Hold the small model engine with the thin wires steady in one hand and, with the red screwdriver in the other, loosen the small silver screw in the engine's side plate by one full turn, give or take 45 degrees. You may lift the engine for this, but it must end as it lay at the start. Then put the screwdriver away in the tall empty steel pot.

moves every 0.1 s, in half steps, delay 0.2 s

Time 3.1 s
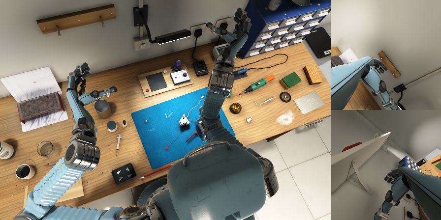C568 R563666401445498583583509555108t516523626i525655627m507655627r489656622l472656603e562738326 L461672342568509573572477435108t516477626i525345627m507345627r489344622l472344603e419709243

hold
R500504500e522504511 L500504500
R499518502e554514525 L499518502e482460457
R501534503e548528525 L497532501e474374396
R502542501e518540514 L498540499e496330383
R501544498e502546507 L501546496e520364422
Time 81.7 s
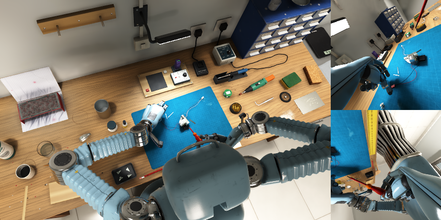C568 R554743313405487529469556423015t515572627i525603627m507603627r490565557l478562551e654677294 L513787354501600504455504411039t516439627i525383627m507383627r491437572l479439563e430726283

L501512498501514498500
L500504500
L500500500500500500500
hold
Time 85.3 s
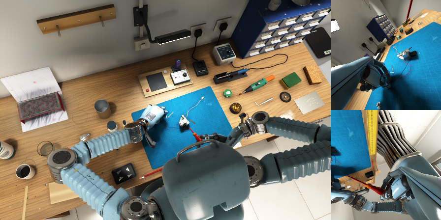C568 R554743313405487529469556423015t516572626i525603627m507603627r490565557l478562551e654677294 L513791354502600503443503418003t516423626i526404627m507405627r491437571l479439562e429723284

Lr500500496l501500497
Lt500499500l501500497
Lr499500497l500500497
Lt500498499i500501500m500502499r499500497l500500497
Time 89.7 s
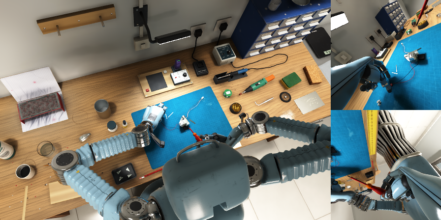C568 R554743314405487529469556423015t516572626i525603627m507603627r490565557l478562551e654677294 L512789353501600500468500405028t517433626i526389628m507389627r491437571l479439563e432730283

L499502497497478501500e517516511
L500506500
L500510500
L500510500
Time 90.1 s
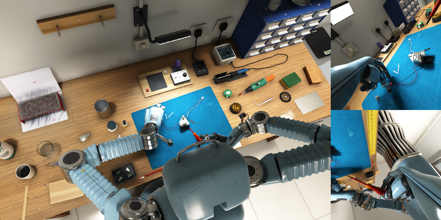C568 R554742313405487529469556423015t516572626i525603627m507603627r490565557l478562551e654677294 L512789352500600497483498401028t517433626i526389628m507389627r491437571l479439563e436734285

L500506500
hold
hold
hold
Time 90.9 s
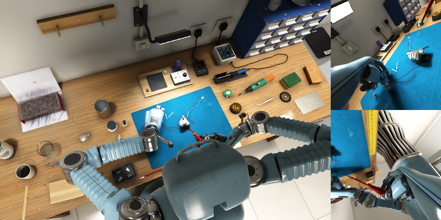C568 R554743314405487529469556423015t516572626i525603627m507603627r490565557l478562551e654677294 L512791349500600497485497401028t517433626i526389628m507389627r491437572l479439563e436736284

L502502456500488500500e505520487
L507502455499488502500e511522494
L511502455499488502500e517530494
L515502456500486500500e524534494
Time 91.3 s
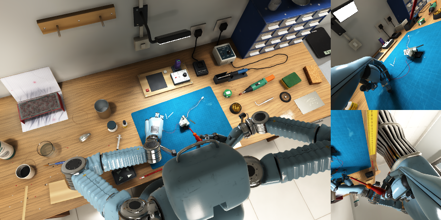C568 R554743314405487529469556423015t516572626i525603627m507603627r490565557l478562551e654677294 L512791338500600498496498400028t517433626i526389628m507389627r491437572l479439563e437742280

L517502457500486500500i499500500
L517502457497486501500
L519502458497486501500
L522502459499488502500
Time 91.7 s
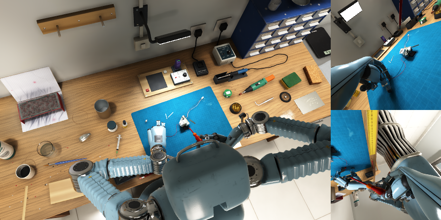C568 R554743313405487529469556423015t516572626i525603627m507603627r490565557l478562551e654677294 L516791329500600498507498400028t517433626i525389628m507389627r491437572l479439563e443750278

L523502462500488500500
L523502462498488499500e542532501
L524502460497490501500i501501499e543530504
L525502464499490502500e542530501
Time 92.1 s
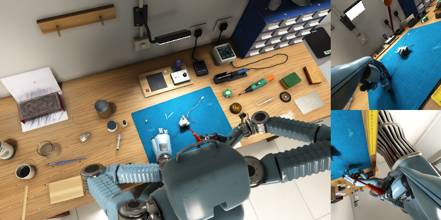C568 R554743313405487529469556423015t516572626i525603627m507603627r490565557l478562551e654677294 L520791321501600498516498401028t517433626i525389627m507389627r491437572l479439563e450756277

L515502478
L505500493
L499494504i500499501
L497486507
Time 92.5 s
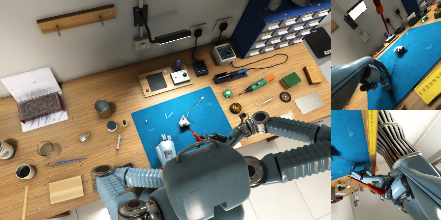C568 R554743313405487529469556423015t516572626i525603627m507603627r490565557l478562551e654677294 L524792315500600498521498402028t517433626i526389627m507389627r491437572l479439563e458762277

L498482506500504500500
L499482502500506500500
L516480498500510496500e514536447
L518480498500512494500e551586359
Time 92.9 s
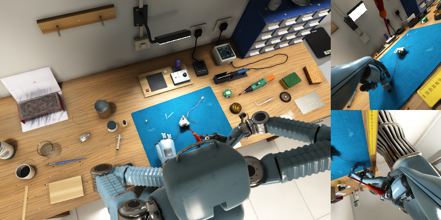C568 R554743314405487529469556423015t516572626i525603627m507603627r490565557l478562551e654677294 L523788316500600498519498402028t517433626i526388627m507389627r491437572l479439563e457761279

L489486500502506501500e577590318
L478494500502500505500e580558349
L487498499e574530393
L494500500e546514436
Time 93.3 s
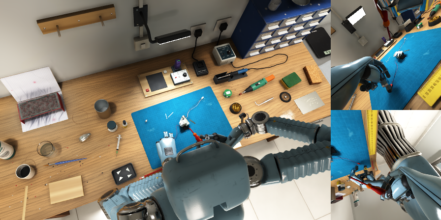C568 R554742313405487529469556423015t516572626i525603627m507603627r490565557l478562551e654677294 L523785316501600497514497401028t517433626i526388627m507389627r491437572l479439563e471777248

Le517504472
hold
hold
L486488535510504502500
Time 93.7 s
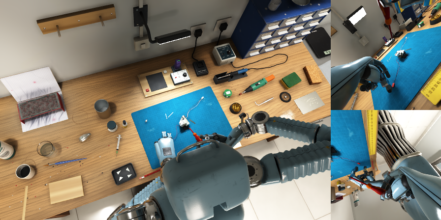C568 R554743314405487529469556423015t516572626i525603627m507603627r490565557l478562551e654677294 L523785316500600497514497401028t517433626i526388627m507389627r491437572l479439563e477779240

L472474571518508503500
L467468584521510502500
R496500505 L468464582523512501500e446480539
R480502535499506497500 L465462579525512501500e439476534
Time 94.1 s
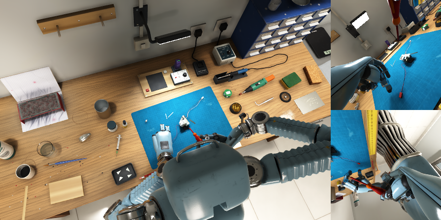C568 R554743314405487529469556423015t516572626i525603627m507603627r490565557l478562551e654677294 L518780329499600508509508401028t517433626i526389627m507389627r491437572l479439563e471777246

R462504571498510495500 L460460577525514501500e439472526
R454504585496512494500 L451458565524518499500e422462508
R450502584495514496500 L441454546524524499500
R444500577497516497500t502513496m499491496 L433454528522528498500
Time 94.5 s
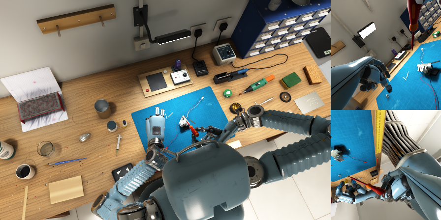C568 R547743327407490535466556424015t516572626i525603627m507603627r490565557l478562551e650678306 L509772346500597525497525403028t517433626i526389628m507389627r491437572l479439563e457770252

R441498576496516499500 L428456513521528495500
R437496574494516498500 L420460495519526495500
R432494570494514498500 L414464477517522496500
R428492564494514500500 L412472462512516496500
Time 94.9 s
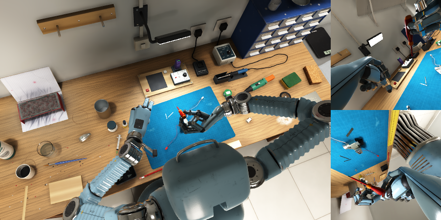C568 R534743344411494545459553426015t516572627i525603627m506603626r490565557l478562551e642679322 L494762350509592539479540411028t517433626i526389627m507389627r491437572l479439563e434753242

R426490559493516502500e446502556 L414482451510512497500
R423488556493516502500e443500553 L417486448507510498500
R418486552491514501500e444506549 L418488447505508498500
R414484544491514501500 L418490447505504498500
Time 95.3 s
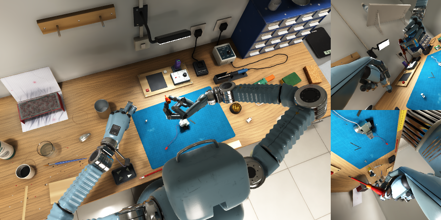C568 R518741358416496554452549428015t516572627i525603627m506603626r490565557l478562551e629680335 L475757340515588545470547417028t517433626i526389627m507389627r491437572l479439563e422730223

R411482536489516502500 L421494444
R409482531487514501500 L422498442
R406482526487514501500 L422500442500496500500
R405482519484514502500 L421502444500494500500
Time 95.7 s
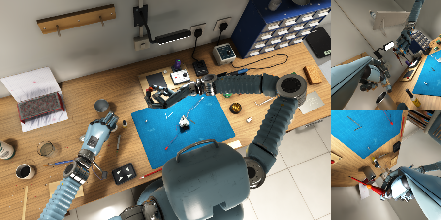C568 R500738366421500562445543429015t516572627i525603627m506603626r490565557l478562551e619682343 L460755330517587547469550419028t517433626i526389627m507389627r491437572l479439563e421715211

R404482510482514502500 L420504441500494500500
R403482501482512502500 L420504441500494500500
R403482495480512503500 L425504445498494499500
R404482486478512502500 L454502465
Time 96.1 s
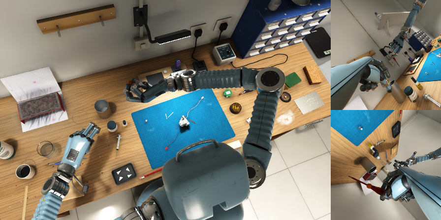C568 R479735370427508568438534430015t516572627i525603627m506603626r490565557l478562551e603685351 L442755317516586548471551419028t517433626i526389628m507389627r491437572l479439563e425703201

R405484478477510499500 L484502487499496502500
R406486470475510499500 L496502499499498502500
R408486462475510499500i499491497m500492498
R412488455473508498500
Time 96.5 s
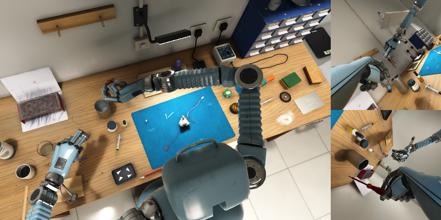C568 R458732367433520571432522430015t516572627i525603627m506603626r490565557l478562551e586687354 L434755311515586548473550418028t517433626i526389628m507389627r491437572l479439563e427698197

R421492454475506497500
R451494470486504499500
R485496490
hold
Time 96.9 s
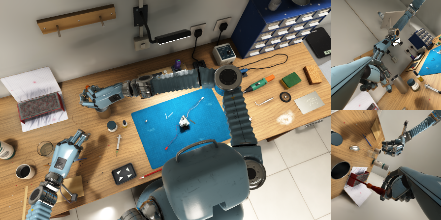C568 R440731358438535570428511431015t516572627i525603627m506603627r490565557l478562551e567688354 L434755311515587548473550418028t517433626i526389627m507389627r491437572l479439563e427698197

R503500499
R501500498
R502504501
R508526501t501514495
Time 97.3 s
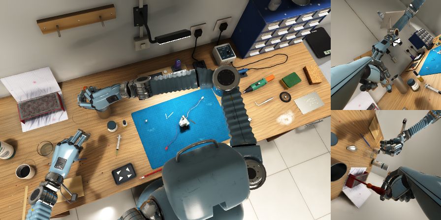C568 R439731357438535570428510431015t516572627i525603627m506603627r490565557l478562551e566689353 L434755311515587548473550418028t517433626i526389628m507389627r491437572l479439563e427698197

R513550501
R512562502 L502500501
R510562502
R511562500
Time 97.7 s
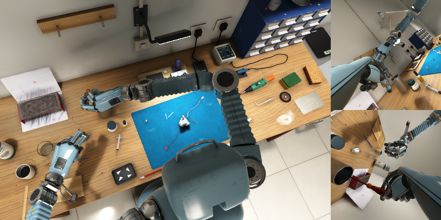C568 R441740358438535570428510431015t516572627i525603627m506603627r490565557l478562551e568698354 L434755311515587548473550418028t517433626i526389628m507389627r491437572l479439563e427698197

R511564500
R508562501
R508558501
R506536500
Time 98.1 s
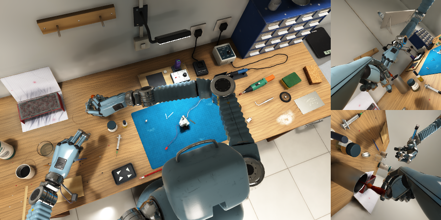C568 R443753358438535570428510431015t516572627i525603626m506603627r490565557l478562551e569708354 L434755311515587548473550418028t517433626i526389627m507389627r491437572l479439563e427698197

R503510499
hold
hold
hold
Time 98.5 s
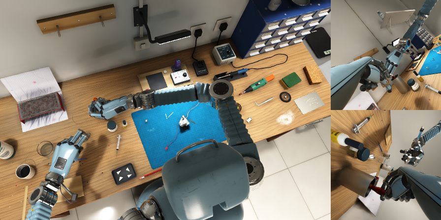C568 R444759358438535570428510431015t516572627i525603626m506603627r490565557l478562551e570715353 L434755311515587548473550418028t517433626i526389628m507389627r491437572l479439563e427698197

hold
R500502500
R502506501
R503508499
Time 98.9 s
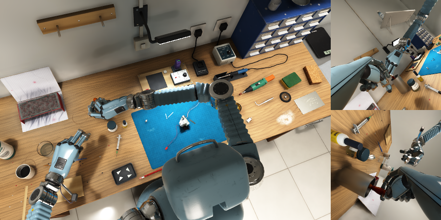C568 R444759358438535570428510431015t516572627i525603626m506603627r490565557l478562551e569715353 L434755311515587548473550418028t517433626i526389628m507389627r491437572l479439563e427698197

R503508499
R502508501
R502508501
R503506499
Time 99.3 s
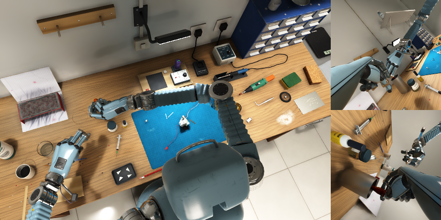C568 R444761358438535570428510431015t516572627i525603626m506603627r490565557l478562551e570716352 L434755311515587548473550418028t517433626i526389627m507389627r491437572l479439563e427698197

hold
L500500500
R501504503498500499500
hold
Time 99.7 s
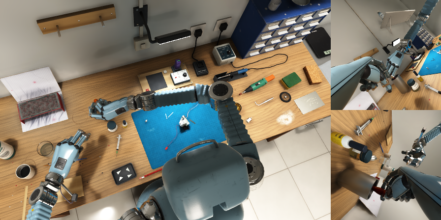C568 R444761358438535570428510431015t515572627i525602626m506603627r490565557l478562551e570717352 L434755311515587548473550418028t517433626i526389627m507389627r491437572l479439563e427698197

hold
hold
hold
Rt502513495i499492498m500492498
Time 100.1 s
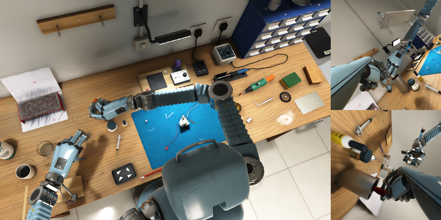C568 R444762358438535570428509431015t515572627i525602626m506603627r490565557l478562551e569717352 L434755311515587548473550418028t517433626i526389627m507389627r491437572l479439563e427698197

Rt501507498i500496499m500496499
Rt500499500i500501500m499500500
Rt500498500i500502500m500502500
Rt500497502i500504500m500504500
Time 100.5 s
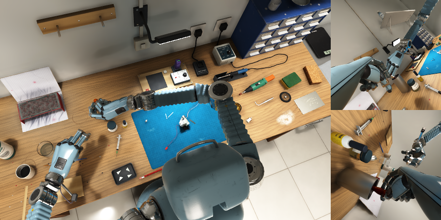C568 R444762358438535570428509431015t515571627i526602626m507603627r490565557l478562551e569716352 L434755311515587548473550418028t517433626i526389628m507389627r491437572l479439563e427698197

Rt500488500i500512501m500512500r500498503l501499503
Rt501482500i500524501m500524500r500499505l501499504
Rt501480499i500524501m500523500r500499510l501499508
Rt501487501r500501506l501500505
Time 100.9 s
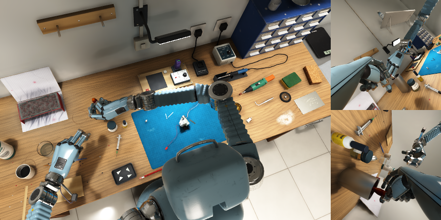C568 R444762358438536570428509431040t515560628i526616628m506617628r490563560l478561553e569717352 L434755311515587548473550418028t517433626i526389628m507389627r491437572l479439563e427698197

Rt501493499r501500504l500501504
Rm500502500r500500503l501500502
Rt500500499r500500503l501500502
Rl501500502
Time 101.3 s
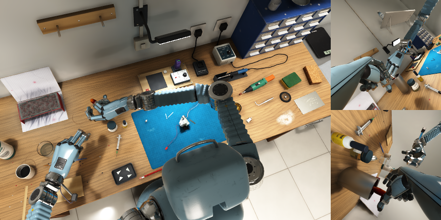C568 R444762358438536570428509431070t516545628i526631628m507632627r491563567l478562559e569717352 L434755311515587548473550418028t517433626i526389628m507389627r491437572l479439563e427698197

Rr500500503l501500502
hold
Rr500500502
Rl501500501
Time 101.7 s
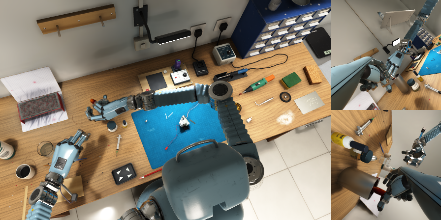C568 R444762358438536570428509431069t516546628i526631628m507632627r491563570l479561562e569717352 L434755311515587548473550418028t517433626i526389628m507389627r491437572l479439563e427698197

hold
hold
hold
hold
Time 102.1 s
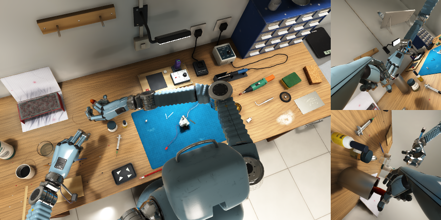C568 R444762358438536570428509431069t516546628i526631628m507632627r491563571l479561563e569717352 L434755311515587548473550418028t517433626i526389628m507389627r491437572l479439563e427698197

hold
hold
hold
hold
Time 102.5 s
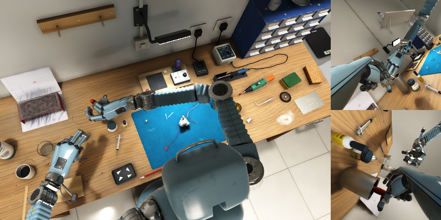C568 R444762358438536570428509431069t516546628i526631628m507632627r491563571l479561563e569717352 L434755311515587548473550418028t517433626i526389627m507389627r491437572l479439563e427698197

R509482488
R524456471
R530438462e542494503
R528430468
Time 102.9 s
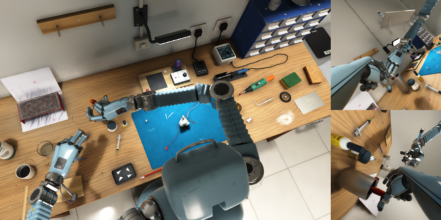C568 R446759356438536570428509431069t516546628i526631628m507632627r491563571l479561563e571716353 L434755311515587548473550418028t517433626i526389628m507389627r491437572l479439563e427698197

R525430469
R528434466
R537444459
R545458451
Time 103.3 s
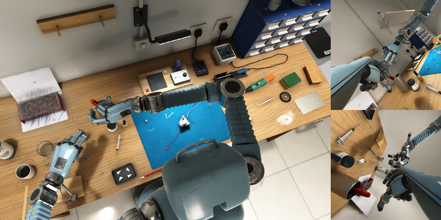C568 R452744348438536570428509431069t516546628i526631628m507632627r491563571l479561563e579713354 L434755311515587548473550418028t517433626i526389627m507389627r491437572l479439563e427698197

R549468446
R550472442
R537482459
R515492482
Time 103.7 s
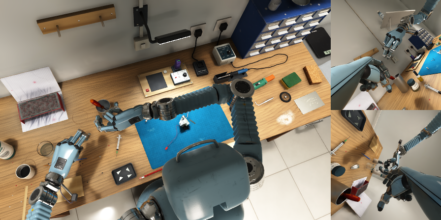C568 R463734336438536570428509431069t516546628i526631628m507632627r491563571l479561563e589713353 L434755311515587548473550418028t517433626i526389628m507389627r491437572l479439563e427698197

hold
hold
hold
hold
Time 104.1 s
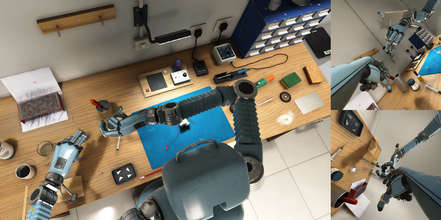C568 R465733333438536570428509431069t516546628i526631628m507632627r491563571l479561563e590714353 L434755311515587548473550418028t517433626i526389628m507389627r491437572l479439563e427698197

hold
hold
hold
hold
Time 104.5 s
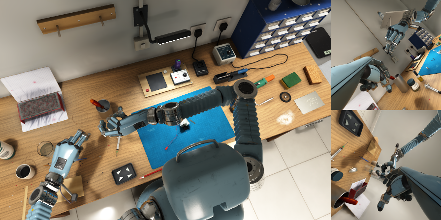C568 R465733333438536570428509431069t516546628i526631628m507632627r491563571l479561563e590713353 L434755311515587548473550418028t517433626i526389627m507389627r491437572l479439563e427698197

hold
hold
hold
hold
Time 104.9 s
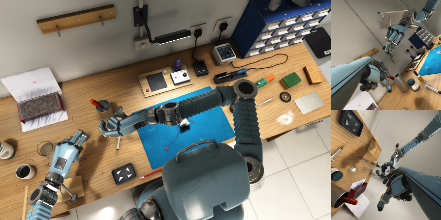C568 R465733333438536570428509431069t516546628i526631628m507632627r491563571l479561563e590713353 L434755311515587548473550418028t517433626i526389628m507389627r491437572l479439563e427698197

hold
hold
hold
hold
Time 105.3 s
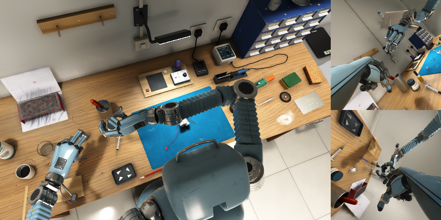C568 R465734333438536570428509431069t516546628i526631628m507632627r491563571l479561563e590713353 L434755311515587548473550418028t517433626i526389627m507389627r491437572l479439563e427698197

done
